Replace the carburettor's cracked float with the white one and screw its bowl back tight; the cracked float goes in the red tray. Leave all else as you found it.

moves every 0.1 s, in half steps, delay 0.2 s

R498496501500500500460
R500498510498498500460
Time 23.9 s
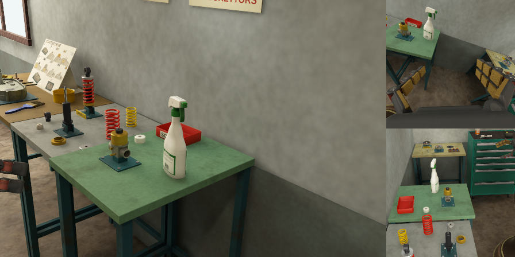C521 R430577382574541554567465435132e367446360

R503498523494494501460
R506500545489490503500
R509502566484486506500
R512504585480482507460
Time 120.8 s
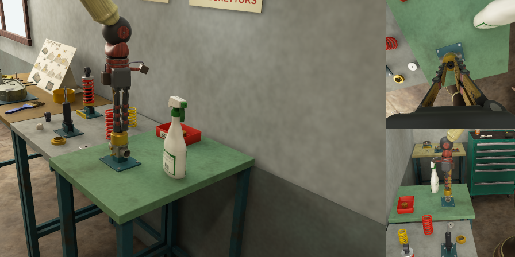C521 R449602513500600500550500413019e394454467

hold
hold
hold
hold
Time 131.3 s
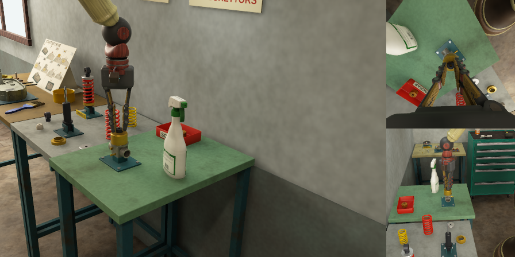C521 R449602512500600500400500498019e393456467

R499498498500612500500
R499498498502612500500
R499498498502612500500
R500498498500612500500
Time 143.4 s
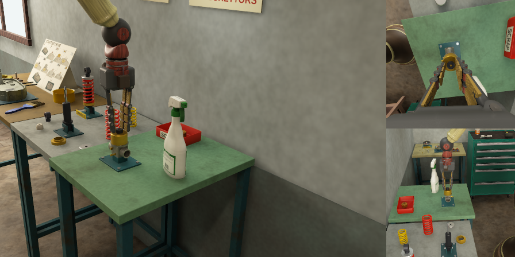C521 R449603513500600500572500569028e393456467

R499496498500392500500
R499496498500392500500
R499496498500394500500
R499498498500406500500
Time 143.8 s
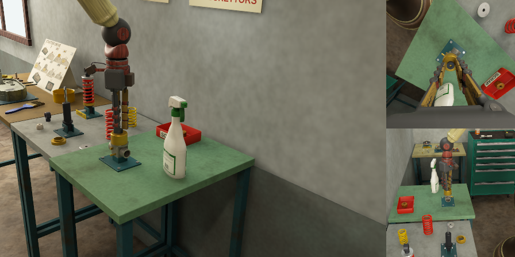C521 R449603513500600500500500600028e393456467

R499498498500424500500
R500496498500454500500
hold
hold
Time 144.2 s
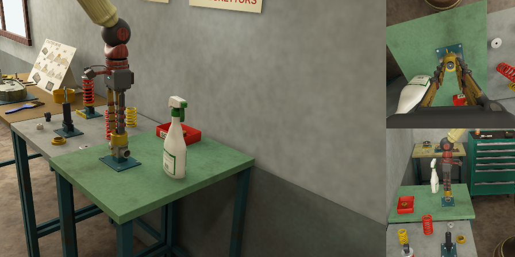C521 R449603513500600500441500581028e393456467

R499498496500502500484
hold
hold
hold
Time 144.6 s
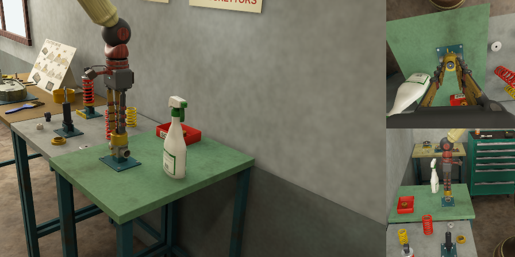C521 R449603512500600500439500579028e393456467

hold
hold
hold
hold
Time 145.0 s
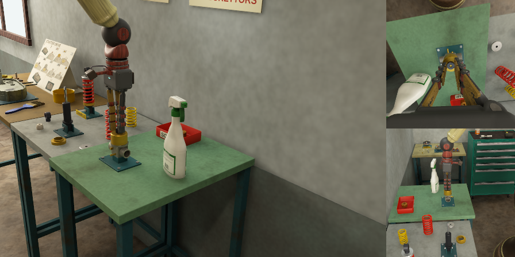C521 R449603512500600500439500579020e393456467

hold
R498496500500500500490
hold
hold
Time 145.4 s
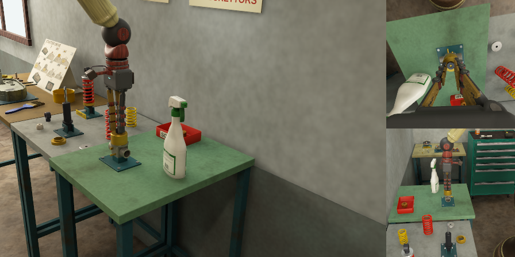C521 R449603512500600500439500579019e393456467

hold
hold
hold
hold
R498496500500530500500
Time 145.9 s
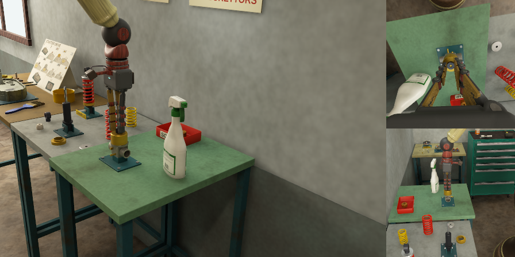C521 R449603512500600500439500579019e393456467

R498496500500564500500
R498496500502588500500
R498496500502600500500
R498496500500606500500
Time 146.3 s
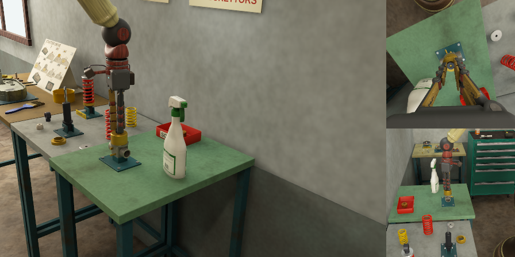C521 R449603512500600500465500594019e393456467

R500496498502608500500
R500496498502608500500
R500496498500608500500
R499496498500608500500
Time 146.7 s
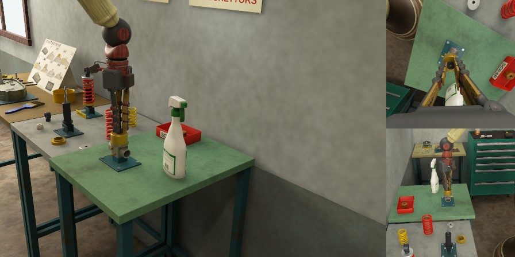C521 R449603513500600500542500591019e393457467

R499496498500606500500
R499496498500608500500
R499496498500610498500
R499496498500610500500
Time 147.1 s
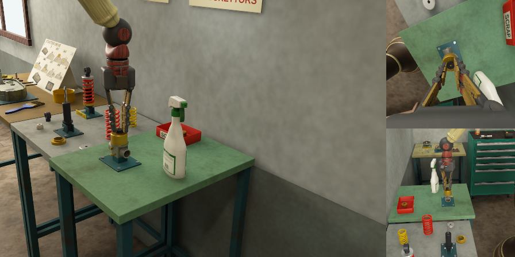C521 R449603513500600500594501535019e393457467

R499496496500608500500
R499496498502596500500
R499496498500580500500
R497496495500548500500
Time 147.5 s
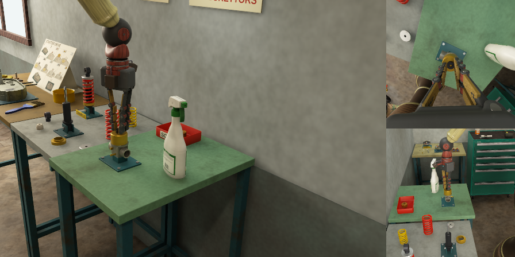C521 R449603513500600500591500459019e393457467

R497496495500518500500
R499496498
hold
R499496498500502500512
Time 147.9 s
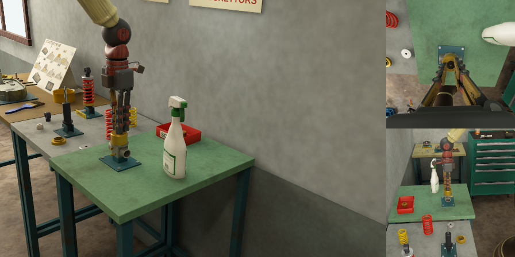C521 R449603513500600500576500434019e393456466

hold
hold
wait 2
R499496498500500500500
hold
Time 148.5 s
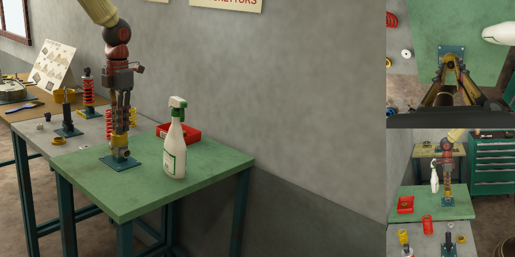C521 R449603513500600500575500434022e393457466

hold
R500494498500500500539
R500482498
R499468498
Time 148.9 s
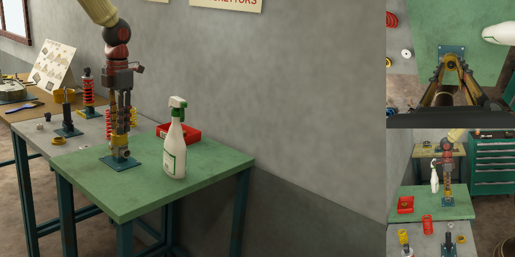C521 R449603513500600500575500434032e393457466

R495448495
R492432492
R485426486
R480432481
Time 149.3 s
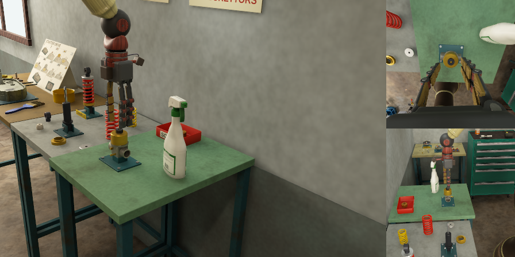C521 R448595512500600500575500434063e390453465

R480450481
R485466484
R492482492
hold
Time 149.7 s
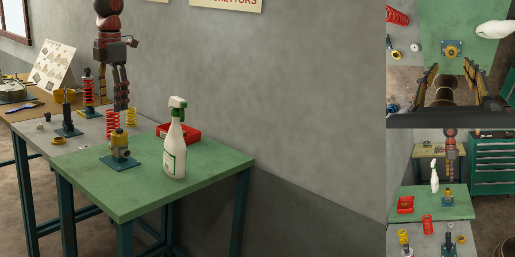C521 R444583509500600500575500434070e384444459

hold
hold
hold
hold
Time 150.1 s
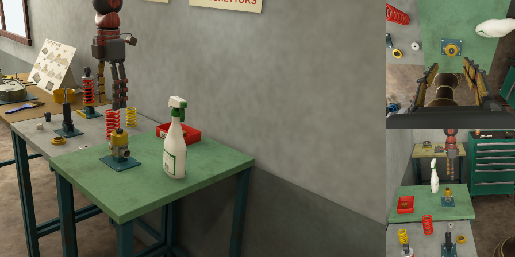C521 R444582509500600500575500434070e383442458

hold
hold
hold
hold
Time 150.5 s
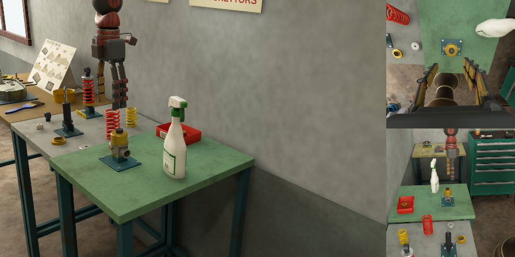C521 R444581509500600500575500434070e383442458

hold
hold
hold
hold
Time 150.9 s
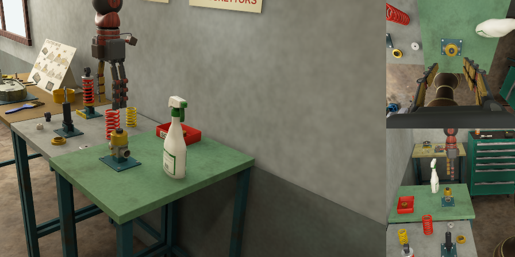C521 R444582509500600500575500434070e383442458

done
